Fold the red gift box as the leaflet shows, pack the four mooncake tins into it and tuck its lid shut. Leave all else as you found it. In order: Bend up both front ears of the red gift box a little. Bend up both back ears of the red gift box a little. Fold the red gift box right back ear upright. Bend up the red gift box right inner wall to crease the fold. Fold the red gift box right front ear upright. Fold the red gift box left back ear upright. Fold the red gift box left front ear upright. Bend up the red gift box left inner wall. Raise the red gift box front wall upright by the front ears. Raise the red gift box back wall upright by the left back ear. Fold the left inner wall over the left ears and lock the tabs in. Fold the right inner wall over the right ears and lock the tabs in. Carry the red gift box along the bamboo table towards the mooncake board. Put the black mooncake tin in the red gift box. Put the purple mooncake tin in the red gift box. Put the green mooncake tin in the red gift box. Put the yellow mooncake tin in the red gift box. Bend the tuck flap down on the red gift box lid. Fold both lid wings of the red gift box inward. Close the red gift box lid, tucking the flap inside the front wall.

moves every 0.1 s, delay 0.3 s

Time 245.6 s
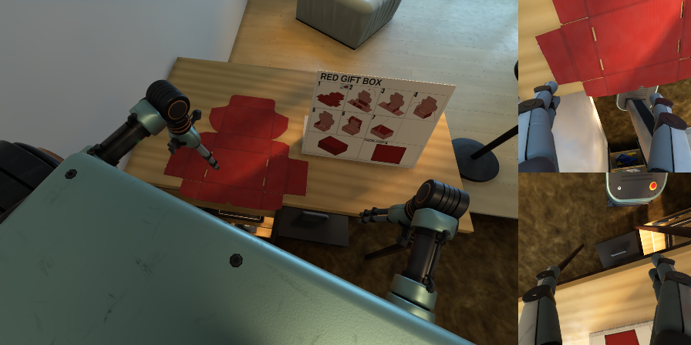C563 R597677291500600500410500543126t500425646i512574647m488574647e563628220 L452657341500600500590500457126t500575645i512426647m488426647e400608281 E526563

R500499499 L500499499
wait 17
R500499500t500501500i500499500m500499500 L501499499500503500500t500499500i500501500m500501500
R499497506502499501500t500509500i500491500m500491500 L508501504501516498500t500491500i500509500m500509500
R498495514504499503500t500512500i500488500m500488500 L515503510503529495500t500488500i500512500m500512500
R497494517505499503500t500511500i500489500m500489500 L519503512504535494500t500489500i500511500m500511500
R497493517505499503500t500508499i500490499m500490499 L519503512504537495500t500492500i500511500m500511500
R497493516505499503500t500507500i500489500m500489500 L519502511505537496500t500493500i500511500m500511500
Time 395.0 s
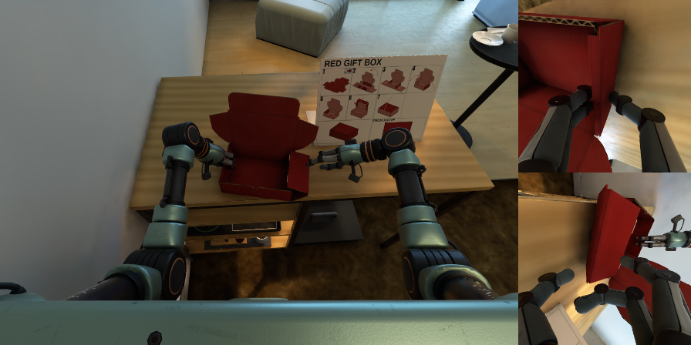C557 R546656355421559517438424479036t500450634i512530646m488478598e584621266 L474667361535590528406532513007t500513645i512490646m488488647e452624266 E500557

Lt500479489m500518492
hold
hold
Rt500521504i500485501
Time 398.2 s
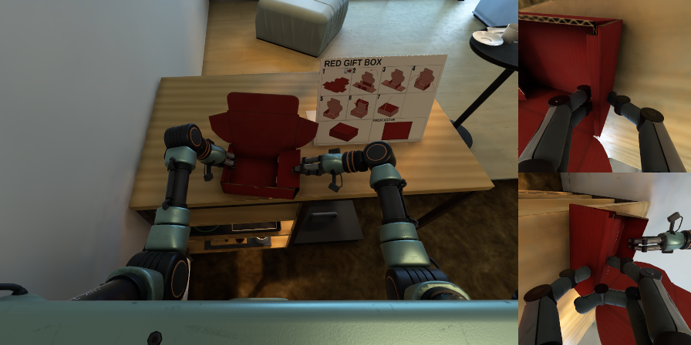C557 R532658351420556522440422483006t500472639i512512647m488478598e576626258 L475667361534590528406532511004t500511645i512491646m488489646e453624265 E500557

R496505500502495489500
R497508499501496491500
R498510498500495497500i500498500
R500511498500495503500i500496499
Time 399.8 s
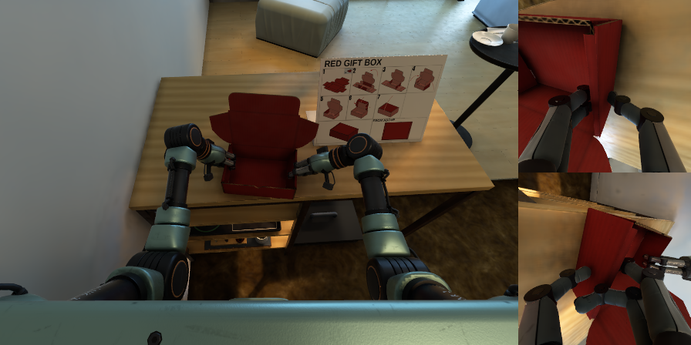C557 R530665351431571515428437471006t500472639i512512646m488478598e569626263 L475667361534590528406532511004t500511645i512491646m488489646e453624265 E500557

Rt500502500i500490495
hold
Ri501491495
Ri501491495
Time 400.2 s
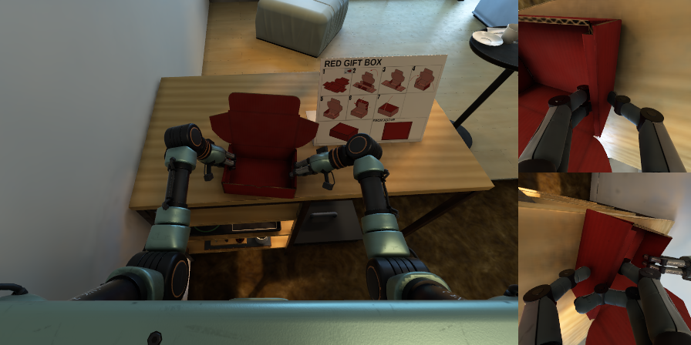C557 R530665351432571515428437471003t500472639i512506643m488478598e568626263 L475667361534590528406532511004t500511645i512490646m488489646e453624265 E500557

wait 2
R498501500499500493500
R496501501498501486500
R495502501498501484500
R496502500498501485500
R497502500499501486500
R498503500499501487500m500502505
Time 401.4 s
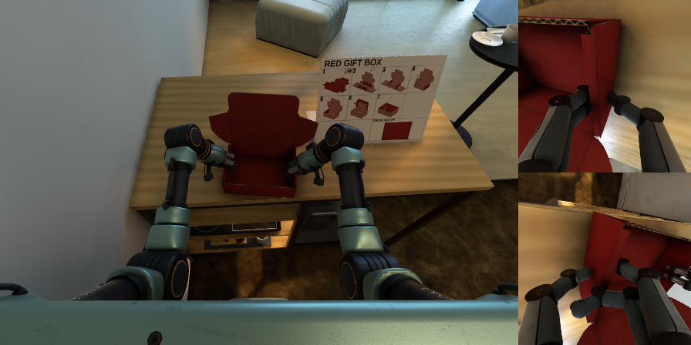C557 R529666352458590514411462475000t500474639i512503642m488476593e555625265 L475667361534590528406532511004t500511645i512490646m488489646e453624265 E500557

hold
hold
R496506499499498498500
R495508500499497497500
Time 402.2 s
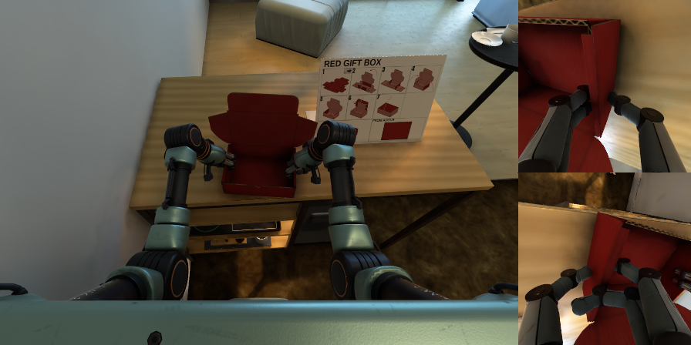C557 R529666353466593514408470475000t500474639i512505642m488476596e550624266 L474667361534590529406532511004t500511645i512491646m488489646e453624266 E500557

R500522499m500507516
R500522498497500500500m500508517 L501501500
R500522498
hold
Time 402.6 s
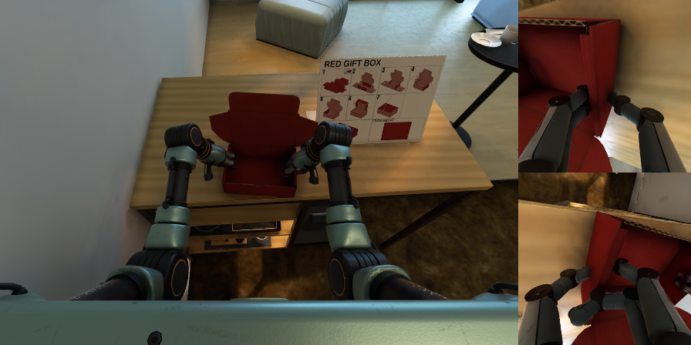C557 R528668354467593515408472474000t500473639i512502641m488478587e550624268 L475667362534590529406532511004t500511645i512490647m488489646e454624267 E500557

Rm500500510
Rm500501510
Ri500510504m500501511
Ri500516503m500503513
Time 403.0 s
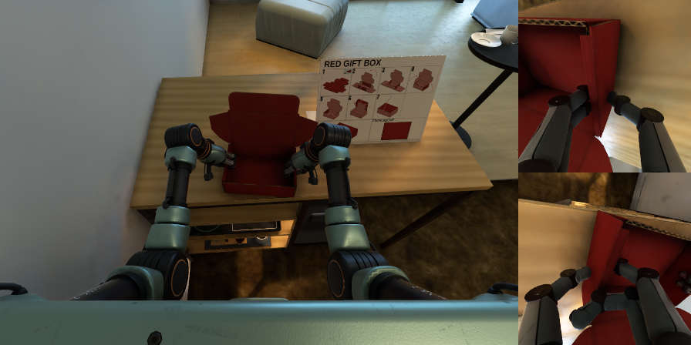C557 R528668354468593516407473474000t500473639i512502641m488480585e550624267 L475667362534590529406532511004t500511645i512490647m488489646e454624267 E500557

R501520498496499501500m500504515
Ri500516502m500506517
Ri500512502m500506517
Ri500507501m500506517
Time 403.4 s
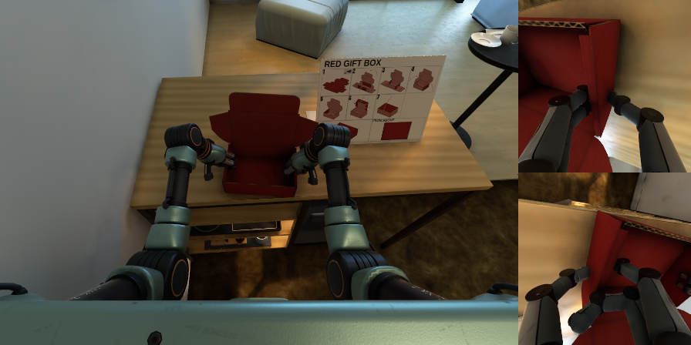C557 R528668354469594516407473474004t500472639i512508643m488480582e549624267 L475667362534589529406532511004t500511645i512490647m488489646e454624267 E500557

Rt500501499m500505515
hold
Rm500503513
Rm500502512
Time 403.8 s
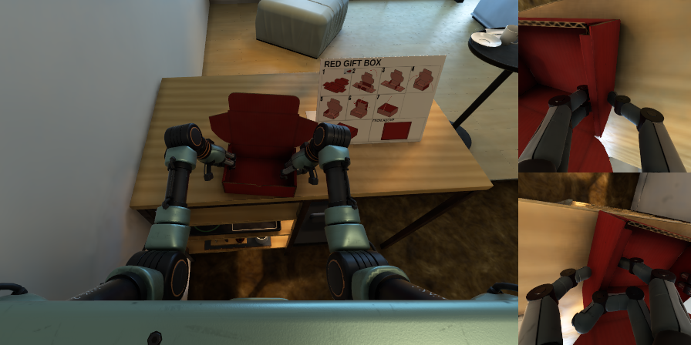C557 R528668354469594516407473474012t500473639i512523645m488483582e549624267 L475667362534590529406532511004t500511645i512490647m488489646e453624267 E500557

Rm500500510
Rt500501500m500499509
Rm500498508
Rm500498507
R500517497m500497507
R500511497
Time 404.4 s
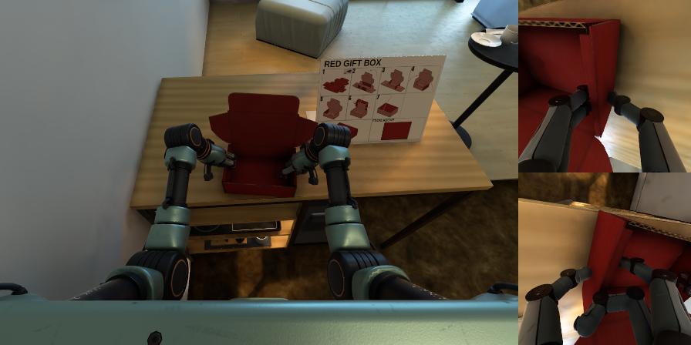C557 R528669354468594515407473474013t500474638i512523645m488485580e550624267 L475667362534590529406532511004t500511645i512490647m488489646e453624267 E500557

R500504497m500498508
R500499498m500499510
R500495498
R500494498m500498508
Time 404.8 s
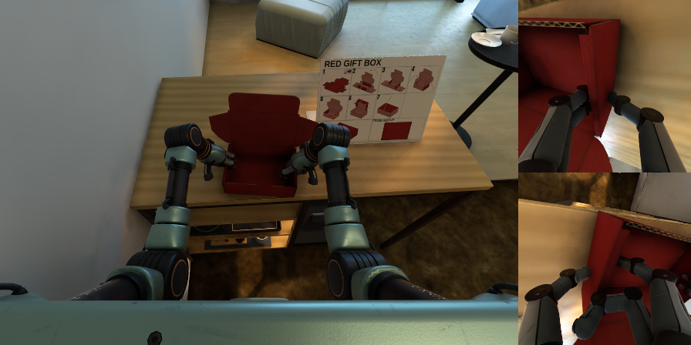C557 R528668354469594515407473474013t500473638i512523645m488484579e549624267 L475667362534590529406532511004t500511645i512490647m488489646e454624267 E500557

R499494498m500498508 Lt500480490i500517492m500519491
Rm500497507
Rm500497507
Rm500497507
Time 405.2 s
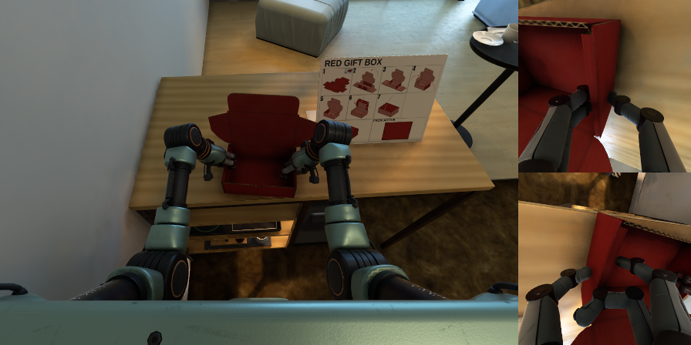C557 R528666352468594512407472475012t500474638i512523645m488482587e549623266 L475667361534590528406532511004t500511645i512490647m488489646e453624265 E500557

Rm500498507
Rm500499508 E499500
R500500499 E483494
E455482
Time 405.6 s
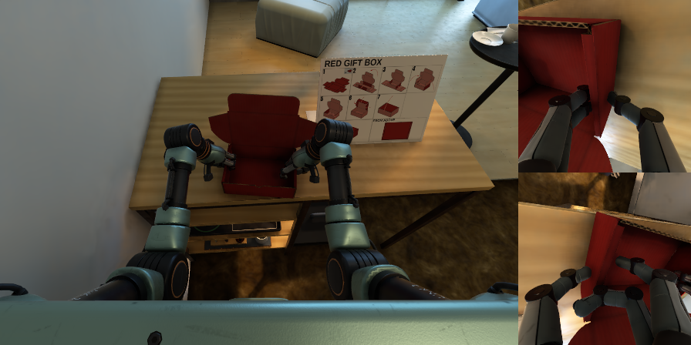C557 R528666352468594512408471475010t500473639i512523645m488478595e549623266 L475667361534590528406532511004t500511645i512491646m488489646e453624265 E500557

E420468
Rm500504496 E391456
Rm500505497 E372448
Rm500506497 E366446
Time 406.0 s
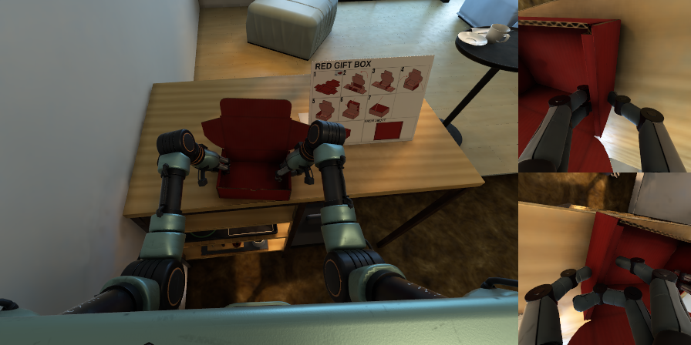C556 R520666353467594510410471468009t500474638i512523645m488476600e547624269 L466667358532590531405532505004t500511645i512491646m488489646e451625261 E496556

Rm500505498 E374450
Rm500502500 E399460
Rm500499502 E434474
Rm500496502
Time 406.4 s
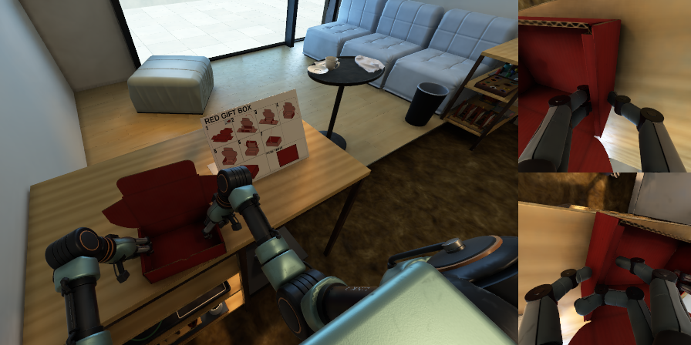C544 R457671344466594493437471428010t500474638i512523645m488480596e522629283 L407672321513590542415532458004t500511645i512491646m488489646e442629229 E467544

Rm500496502
Rm500494502
Rm500493502
Rm500494501
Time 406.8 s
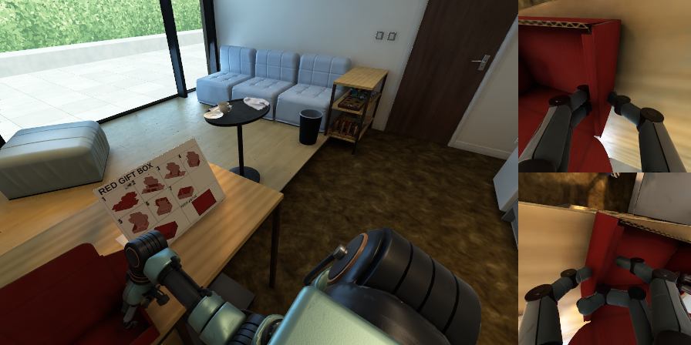C536 R419674319471594481465471411011t500474638i512523645m488481597e501632285 L380675282497590544435532431004t500511645i512491646m488489646e445633207 E446536

Rm500497499
Ri500496502m500502498
Ri500484498m500506498
Ri500478491m500510502
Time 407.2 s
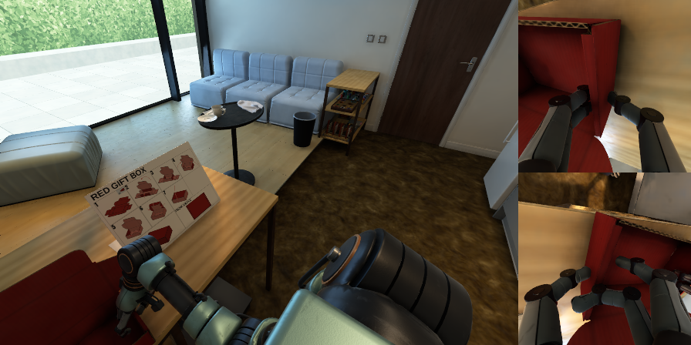C536 R418674318471594481467472410008t500473638i512523645m488474599e500632285 L380676280497590544436532430004t500511645i512491646m488489646e445633207 E446536

Ri500478490m500510502
Ri500479488m500510503
Ri500482488m500505504
Ri500481486m500497502
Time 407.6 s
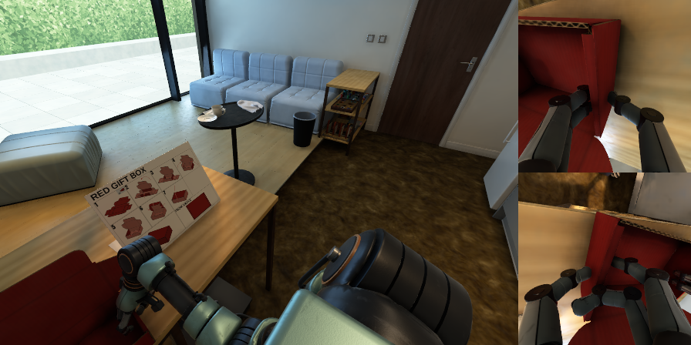C536 R418674318471594481467472410003t500474638i512511643m488478596e500632285 L380676280497590544436532430004t500511645i512491646m488489646e445633207 E446536

Ri500482486m500493500
hold
hold
R501496500 L500495499
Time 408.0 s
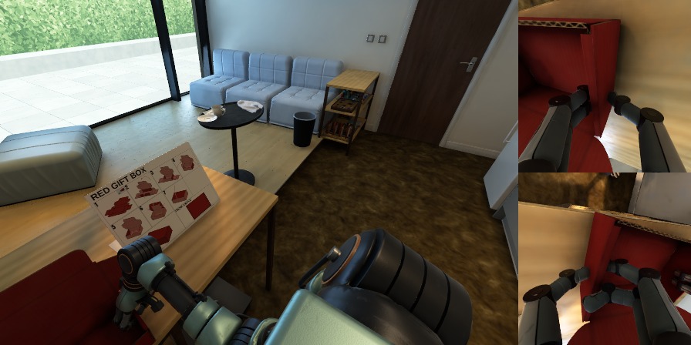C536 R418674318471594481466472410004t500472638i512500637m488486600e500632285 L380675280497590544436532430004t500511645i512490646m488489646e445633207 E446536

R501491500499499501500 L500490499
R501483501498499501500m500497497 L500484499
R502478501m500498498 L500479499
R502476500 L500477499
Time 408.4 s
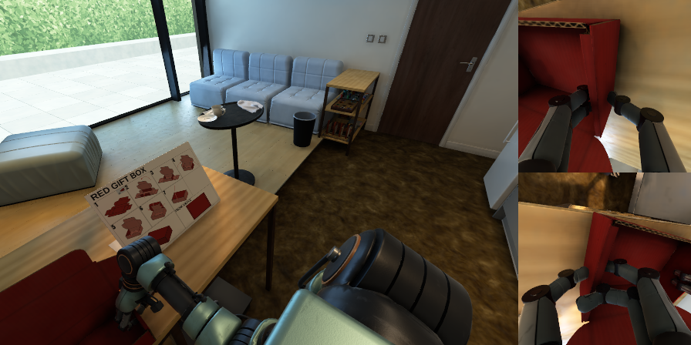C536 R418674318471594481466472410001t500471638i512498637m488480599e500632285 L380675280497590544436532430004t500511645i512490647m488489646e445633207 E446536

R502478500m500499499 L500479499
R501485500m500499500 L500485499
R501491500499500501500 L500491499
L500496499
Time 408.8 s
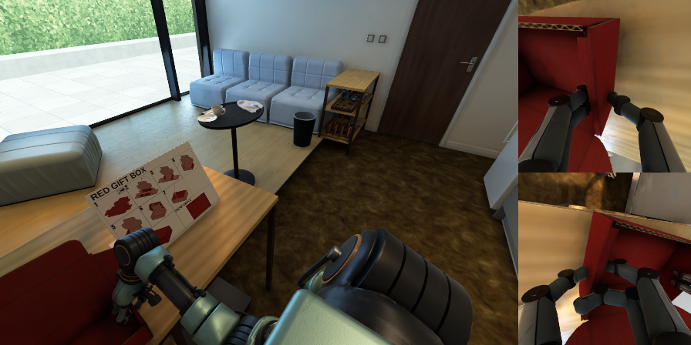C536 R418666318470593480467470411001t500470639i512498636m488478597e498631286 L380667280497590544436532430004t500511645i512490647m488489646e445632208 E446536

hold
R502498500500499500500
hold
hold
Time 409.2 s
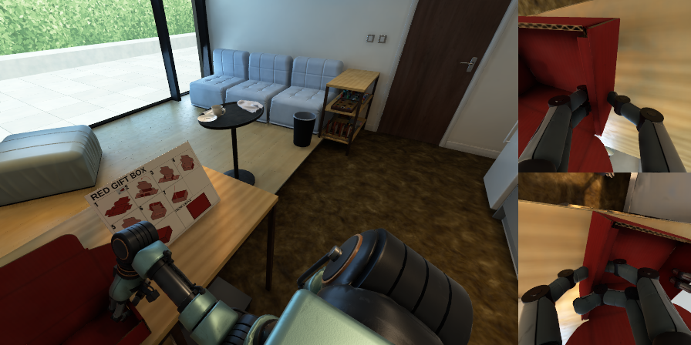C536 R418662318469593479466469411001t500470639i512498636m488478597e498631286 L380663280497590544436532430004t500511645i512490647m488489646e444631209 E446536

B500498500
B500494500
Lm500520490 B500490501
R502499502 B500485501
B500481501
